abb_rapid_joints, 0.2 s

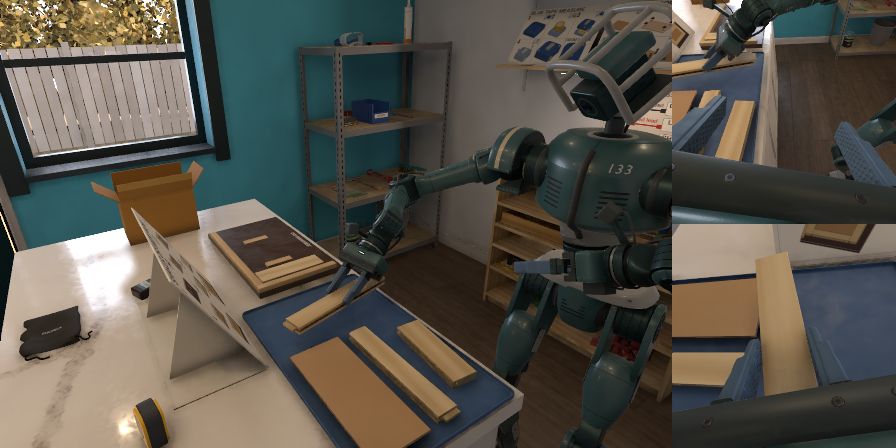R joints 51 54 -57 101 -147 51 45, 621 -281 84, 81 8 -58, 11 -99 2, 44. L joints 45 31 -20 106 -75 88 -54, 427 77 237, -9 -90 -43, -95 21 -24, 110. Torso joints 444. Base. Camera 1126 380 626, -55 -73 -40, -79 62 -3
T_ROB_R: MoveAbsJ [51.3,54.5,-57.0,100.9,-147.1,50.5,45.0], vmax, fine, tool0;
T_ROB_R: g_MoveTo 44.0;
T_ROB_L: MoveAbsJ [45.3,31.2,-20.2,106.1,-74.6,88.0,-54.4], vmax, fine, tool0;
T_ROB_L: g_MoveTo 110.0;
Set_torso [443.6];
Set_base [0.0,0.0,0.0];

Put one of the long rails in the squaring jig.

T_ROB_R: MoveAbsJ [52.0,59.4,-58.4,101.3,-136.6,42.1,32.9], vmax, fine, tool0;
T_ROB_R: g_MoveTo 34.1;
